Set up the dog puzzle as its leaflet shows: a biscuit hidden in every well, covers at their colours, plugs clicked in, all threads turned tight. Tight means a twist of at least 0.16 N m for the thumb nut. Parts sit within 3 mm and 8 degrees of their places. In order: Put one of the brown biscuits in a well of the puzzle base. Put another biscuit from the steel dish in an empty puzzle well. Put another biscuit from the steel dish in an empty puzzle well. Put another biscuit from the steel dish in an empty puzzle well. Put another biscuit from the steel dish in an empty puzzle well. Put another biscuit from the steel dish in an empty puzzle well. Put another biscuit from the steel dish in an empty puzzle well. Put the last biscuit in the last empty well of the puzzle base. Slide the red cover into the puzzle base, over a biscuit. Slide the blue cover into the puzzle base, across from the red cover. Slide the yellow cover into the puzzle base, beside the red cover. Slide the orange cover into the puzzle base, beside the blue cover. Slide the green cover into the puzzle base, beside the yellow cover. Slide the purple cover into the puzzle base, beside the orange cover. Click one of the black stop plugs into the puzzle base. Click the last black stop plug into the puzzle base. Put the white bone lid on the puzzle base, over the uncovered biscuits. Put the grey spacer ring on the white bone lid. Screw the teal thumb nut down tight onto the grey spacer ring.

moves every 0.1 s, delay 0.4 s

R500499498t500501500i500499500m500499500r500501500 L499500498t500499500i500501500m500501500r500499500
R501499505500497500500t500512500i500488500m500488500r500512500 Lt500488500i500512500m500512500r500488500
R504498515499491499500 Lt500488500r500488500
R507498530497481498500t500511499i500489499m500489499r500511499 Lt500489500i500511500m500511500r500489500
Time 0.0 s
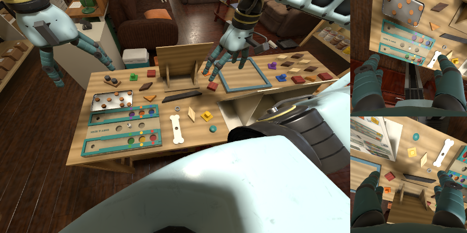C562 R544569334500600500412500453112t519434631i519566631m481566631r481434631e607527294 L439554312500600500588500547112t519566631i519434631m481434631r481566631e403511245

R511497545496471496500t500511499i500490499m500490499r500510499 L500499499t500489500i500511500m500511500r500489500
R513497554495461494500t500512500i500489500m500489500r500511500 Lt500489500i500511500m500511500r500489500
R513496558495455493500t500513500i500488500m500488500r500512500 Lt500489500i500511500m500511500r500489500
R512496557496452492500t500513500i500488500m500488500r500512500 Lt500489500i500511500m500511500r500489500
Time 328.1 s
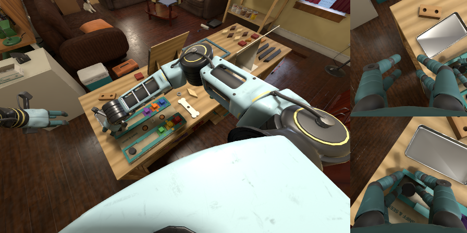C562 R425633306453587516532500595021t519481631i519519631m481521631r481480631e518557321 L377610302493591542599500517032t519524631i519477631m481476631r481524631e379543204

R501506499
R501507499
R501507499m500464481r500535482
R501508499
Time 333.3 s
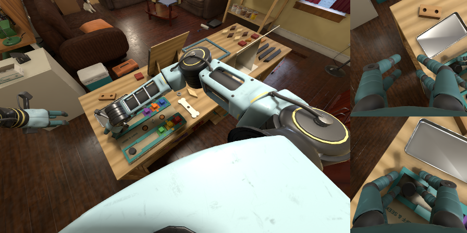C562 R425636306453587515532500595039t519472631i519528631m481524630r481473631e518559320 L377610302493591542599500517032t519524631i519477631m481476631r481524631e379543204

R508476502500501499500
R525469509499504497500
R543467516498506495500
R560470523497509493500
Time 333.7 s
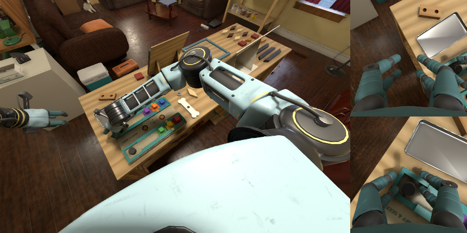C562 R425634306453587515532500595044t519470631i519530631m481530631r481470632e519558321 L377610302493591542599500517032t519524631i519477631m481476631r481524631e379543204

R570475526496511491500e553474518 Le500501502
R575480528495512490500
R576485529494513489500
R577491529494514488500
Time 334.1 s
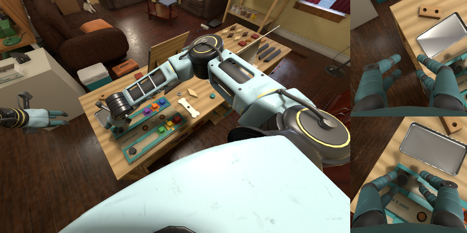C562 R436624310458589517537500593044t519470631i519530631m481531631r481469632e529551326 L377610302493590542599500517032t519524631i519477631m481476631r481524631e379543204

R577498530493514487500
R577506530492515488500
R577513530492515488500
R576520529492515489500e551503489
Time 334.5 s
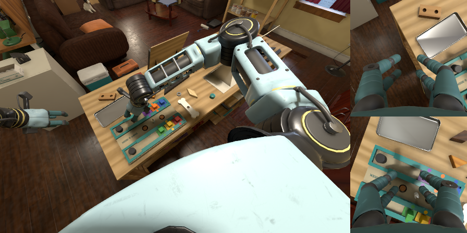C562 R461619320470594517550501586044t519470631i519530631m481531631r481469632e548544330 L377610302493590542599500517032t519524631i519477631m481476631r481524631e378543204

R575526529492514489500e544505488 Le500502501
R572530528492513490500
R570532527492512491500
R565534524493511492500
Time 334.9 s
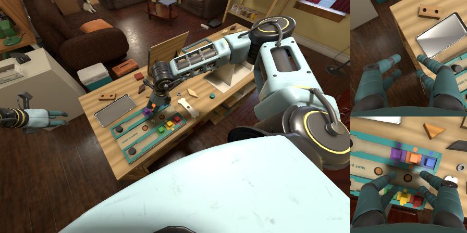C562 R486622330484598512564501577044t519470631i519530631m481531631r481469632e568544328 L377609302493590542599500517032t519524631i519477631m481476631r481524631e378543204

R556532521494509494500
R541528515496506496500
R527524509498504497500
R514515504
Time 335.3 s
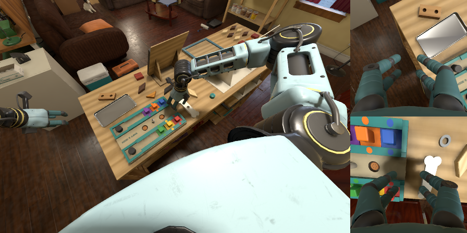C562 R509632340495600504575501567044t519470631i519530631m481531631r481469632e581547323 L377609302493590542599500517032t519524631i519477631m481476631r481524631e378543204

hold
R502502500
hold
hold
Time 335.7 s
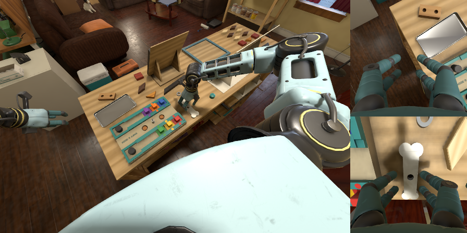C562 R520641344499600500578501562044t519470631i519530631m481531631r481469632e585550321 L377609302493591542599500517032t519524631i519477631m481476631r481524631e378543204

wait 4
R499499499
hold
hold
hold
R500506498499501500500
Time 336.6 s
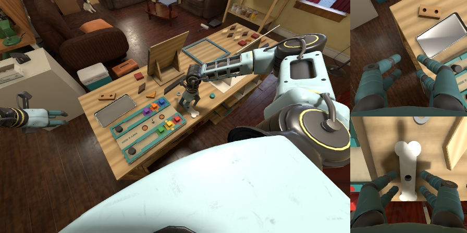C562 R521641344500600501579500562044t519470631i519530631m481531631r481469632e585550321 L377609302493591542599500517032t519524631i519477631m481476631r481524631e378543204

R500511498
R500514498
R500512499
R500508499
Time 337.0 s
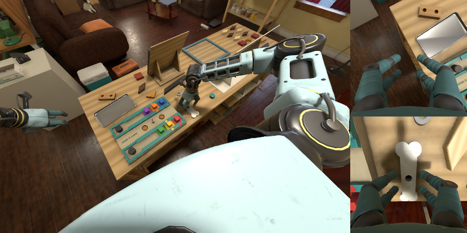C562 R520641344500600500579500562044t519470631i519530631m481531631r481469632e584550321 L377609302493591542599500517032t519524631i519477631m481476631r481524631e378543204

hold
hold
hold
hold
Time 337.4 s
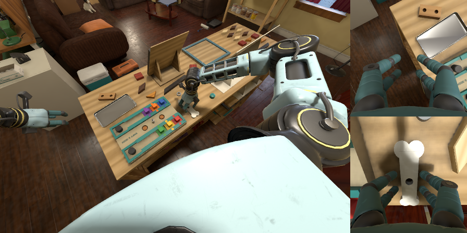C562 R520646344500600499579500561044t519470631i519530631m481531631r481469632e583552322 L377609302493591542599500517032t519524631i519477631m481476631r481524631e378543204

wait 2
Rt500505500i500495500m500495500r500506500
hold
Rt500505500i500495500m500495500r500506500
Rt500501500i500498500m500498500r500503500
Rt500508498i500489497m500489497r500512497
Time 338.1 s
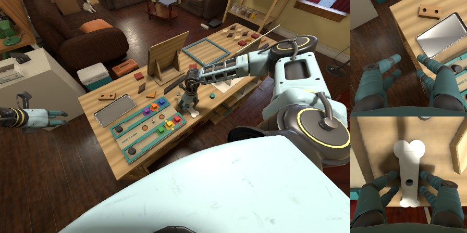C562 R520646344500600500579500561042t519471631i519529631m481530631r481470632e583552322 L377609302493591542599500517032t519524631i519477631m481476631r481524631e378543204

Rt500514495i500479493m500479493r500521492
Rt500517494i500474490m500474490r500526489
Rt500514496i500477492m500477492r500522491
R500494499500501500500t500512496i500479492m500478492r500520492
R499484499500503500500t500512497i500479493m500479493r500519493
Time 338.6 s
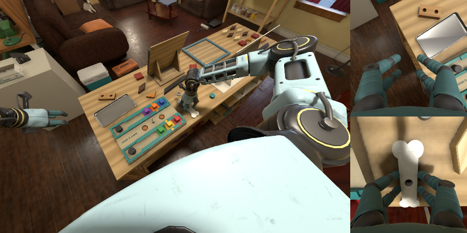C562 R520646344500600500579500561031t519477630i519524631m481524631r481477631e583552322 L377609302493591542599500517032t519524631i519477631m481476631r481524631e378543204

R493471495500509500500i500480493m500480493
R483459489500520500500t500511497e498485503
R471452483500531500500i500481494m500481494r500518494
R462450478500539500500t500510497i500482494r500517494
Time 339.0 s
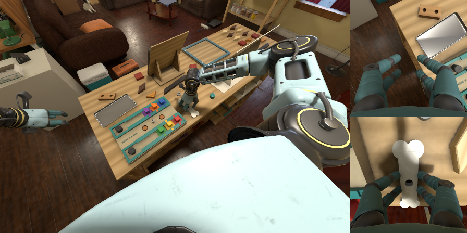C562 R520644344500600500580501560030t519477630i519524631m481524631r481478631e583551322 L377609302493591542599500517032t519524631i519477631m481476631r481524631e378543203

R457454475499544499500m500482494
R455460473499546499500
R452469472499547500500r500516494
R450478471500548500500e454489514
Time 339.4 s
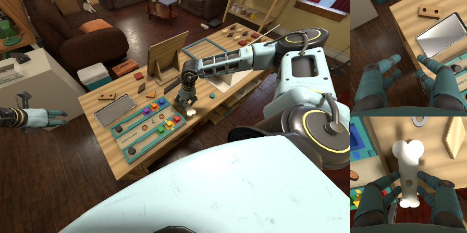C562 R512630339499600500594501534030t519477630i519524631m481524631r481478631e581546323 L377609302493591542599500517032t519524631i519477631m481476631r481524631e378543204

R447491470500548500500e447495513
R445504469500547500500e440499510
R447516469499543500500 Le500501501
R452521472500538501500i500481494m500481494r500518494
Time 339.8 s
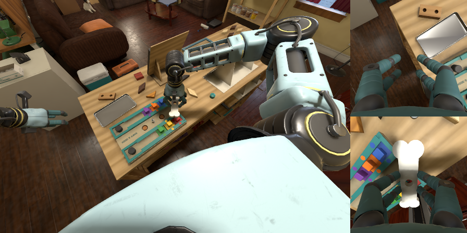C562 R496618330500600500598500481030t519477630i519524631m481524631r481478631e570543327 L377609302493591542599500517032t519524631i519477631m481476631r481524631e378543204

R463522477500529501500
R475522484500521501500
R487517491500513501500
R495510496
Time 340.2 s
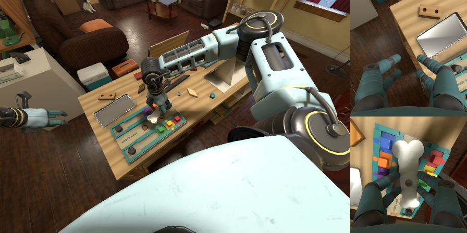C562 R478622321501600500576499435030t519477630i519524631m481524631r481478631e550543330 L377609302493590542599500517032t519524631i519477631m481476631r481524631e379543204

hold
hold
hold
hold
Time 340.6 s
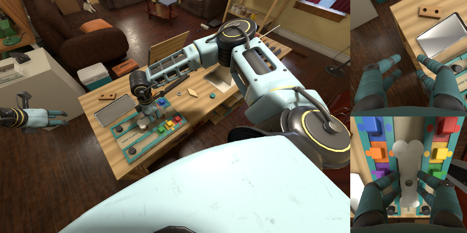C562 R471628316501600500562499422030t519477630i519524631m481524631r481478631e542546329 L377609302493590542599500517032t519524631i519477631m481476631r481524631e379543204

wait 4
R502499500
hold
hold
R502500500
hold
hold
R502501499
